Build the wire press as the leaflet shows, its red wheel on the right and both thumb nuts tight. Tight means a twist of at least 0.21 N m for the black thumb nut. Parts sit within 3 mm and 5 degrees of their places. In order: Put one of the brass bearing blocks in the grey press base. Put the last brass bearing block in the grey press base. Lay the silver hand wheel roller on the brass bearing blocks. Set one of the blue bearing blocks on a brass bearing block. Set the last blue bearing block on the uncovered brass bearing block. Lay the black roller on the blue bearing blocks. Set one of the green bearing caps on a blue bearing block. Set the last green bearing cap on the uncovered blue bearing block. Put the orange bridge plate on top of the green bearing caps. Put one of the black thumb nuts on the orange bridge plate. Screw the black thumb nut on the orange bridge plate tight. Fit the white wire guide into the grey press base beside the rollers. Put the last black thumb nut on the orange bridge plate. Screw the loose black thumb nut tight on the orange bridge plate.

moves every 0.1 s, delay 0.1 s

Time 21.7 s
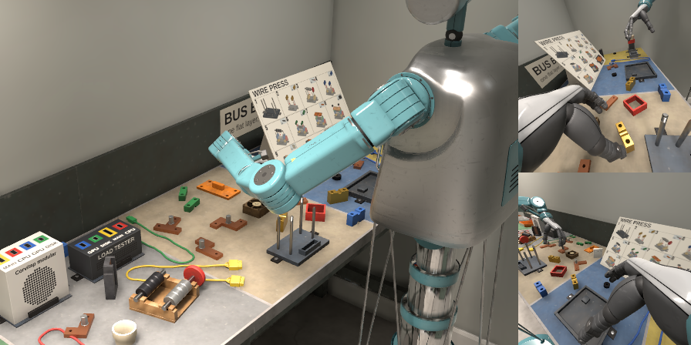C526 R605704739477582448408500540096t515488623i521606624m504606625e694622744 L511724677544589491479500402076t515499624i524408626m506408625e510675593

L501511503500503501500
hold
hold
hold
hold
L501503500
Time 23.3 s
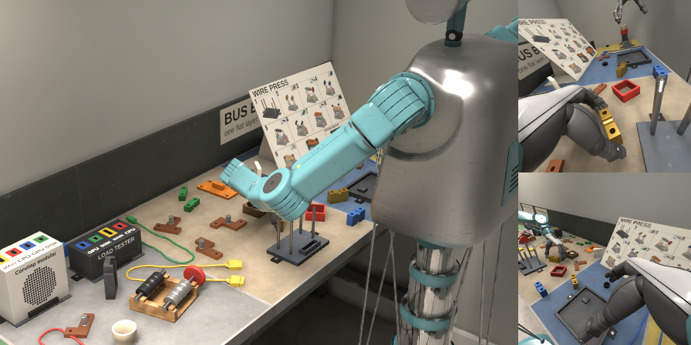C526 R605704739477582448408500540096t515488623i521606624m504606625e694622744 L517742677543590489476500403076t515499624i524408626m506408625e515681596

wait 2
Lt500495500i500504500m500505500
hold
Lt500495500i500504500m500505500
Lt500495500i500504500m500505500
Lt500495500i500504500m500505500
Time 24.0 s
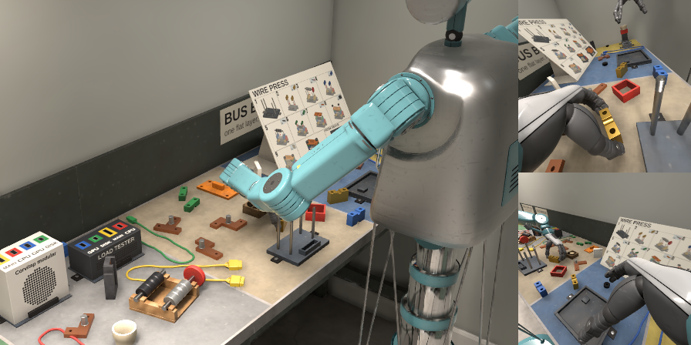C526 R605704739477582448408500540096t515488623i521606624m504606625e694622744 L517742677543590489476500403066t515494624i524412626m506413625e516681596

Lt500495500i500504500m500505500
Lt500495500i500504500m500505500
Lt500501500i500504500m501500500
Lt500501500i500505500
Lt500495500i500502500m500503499
Lt501483498i499505499m499509498
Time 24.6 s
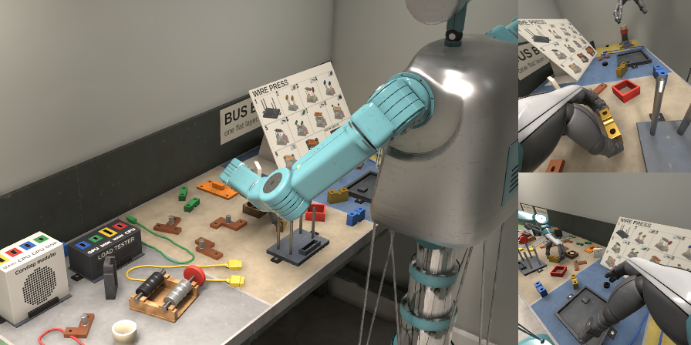C526 R605704739477582448408500540096t515488623i521606624m504606625e694622744 L517742677543590490476500403058t515491624i524418626m507417626e516681596

Lt502473496i499510499m499513497
L500499500t502472495i499512498m500513497
L500497500t502472495i499514498m500515497
L500491500
L500483500
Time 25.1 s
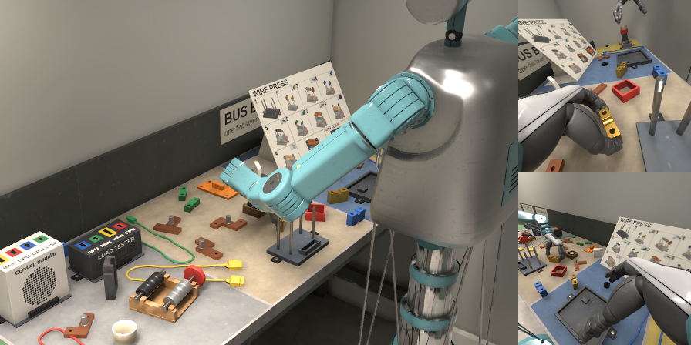C526 R605704739477582448408500540096t515488623i521606624m504606625e694622744 L517742677543590489476500403054t515488624i523419625m507419625e515681596

L499476501t502472495i499513499
L500472501
L500473500
L499478500
L500485500
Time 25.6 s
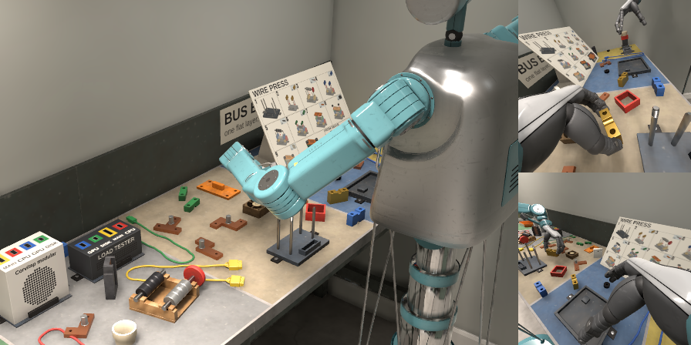C526 R605704739477582448408500540096t515488623i521606624m504606625e694622744 L517730677542590489476500403054t515488624i523419625m507419625e513678593

L500493500
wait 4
Ri501500500
Ri502500500m501500500 L500499500
Ri502500500m502500500
Rm502500500
hold
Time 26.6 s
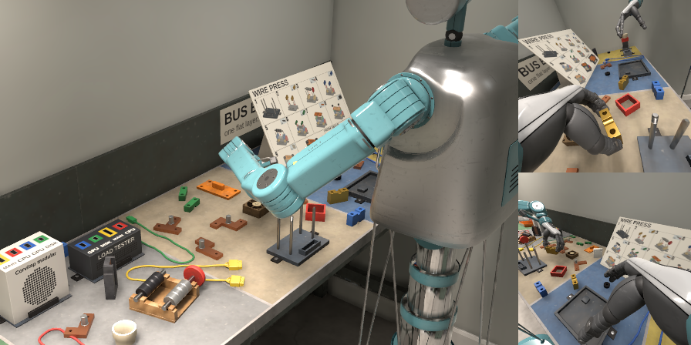C526 R605704739477582448408500540096t515488623i523605624m506606625e694622744 L517727677543590489476500403054t515488624i523419625m507419625e512677592

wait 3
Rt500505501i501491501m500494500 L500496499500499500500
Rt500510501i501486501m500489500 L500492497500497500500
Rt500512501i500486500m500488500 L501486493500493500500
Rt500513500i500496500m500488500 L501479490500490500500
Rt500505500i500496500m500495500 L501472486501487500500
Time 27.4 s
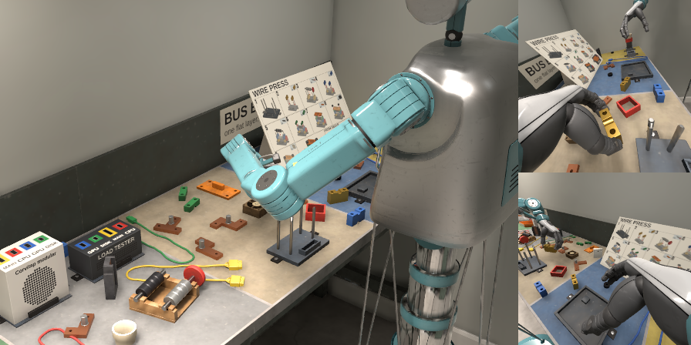C526 R605704739477582448408500540079t515499624i524591625m506595625e694622744 L517723675543590492483500401054t515488624i523419625m507419625e511676589

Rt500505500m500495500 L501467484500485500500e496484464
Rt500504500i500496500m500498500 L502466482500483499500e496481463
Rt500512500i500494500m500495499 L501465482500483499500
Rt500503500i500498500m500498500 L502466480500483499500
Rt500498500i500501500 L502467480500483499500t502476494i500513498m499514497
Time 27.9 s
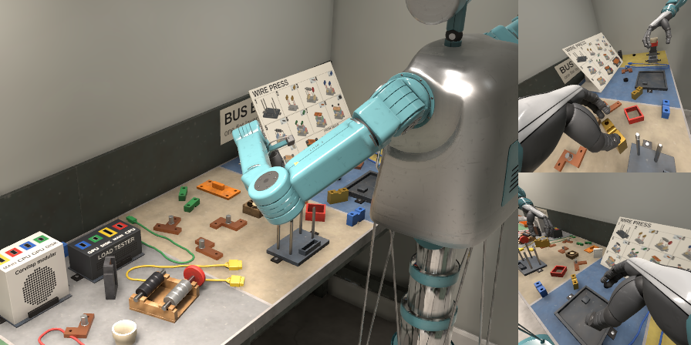C526 R605704739477582448408500540061t515510624i524585625m506587625e694622744 L518706667543590505511500401027t516471622i523428625m506428623e509668571

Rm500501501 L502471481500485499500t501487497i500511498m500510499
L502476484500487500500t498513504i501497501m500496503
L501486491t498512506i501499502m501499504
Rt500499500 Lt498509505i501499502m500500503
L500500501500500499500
